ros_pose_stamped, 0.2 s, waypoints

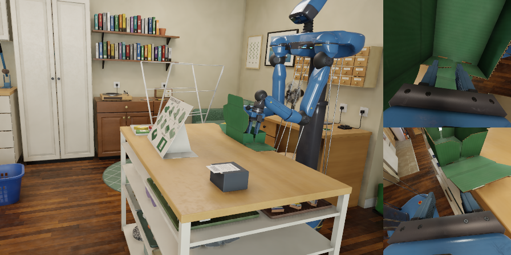R 344 -226 849, 30 81 -50, 95 -30 7, 60. L 476 125 908, 14 -4 -99, -99 6 -14, 43. Base. Camera 1487 1576 1309, -38 -90 -22, -93 38 5
right_pose: {position: {x: 0.3436, y: -0.2261, z: 0.8490}, orientation: {x: -0.689, y: -0.524, z: -0.422, w: 0.270}}
right_gripper: {position: 0.0602}
left_pose: {position: {x: 0.4761, y: 0.1254, z: 0.9078}, orientation: {x: -0.684, y: 0.725, z: -0.063, w: 0.038}}
left_gripper: {position: 0.0430}
base: {forward: 0.0000, left: 0.0000, turn_left: 0.000}

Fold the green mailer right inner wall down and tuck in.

right_pose: {position: {x: 0.3496, y: -0.2266, z: 0.8663}, orientation: {x: -0.662, y: -0.584, z: -0.402, w: 0.242}}
left_pose: {position: {x: 0.4761, y: 0.1254, z: 0.8987}, orientation: {x: -0.685, y: 0.725, z: -0.058, w: 0.032}}
left_gripper: {position: 0.0441}
base: {forward: 0.0000, left: -0.0001, turn_left: 0.000}
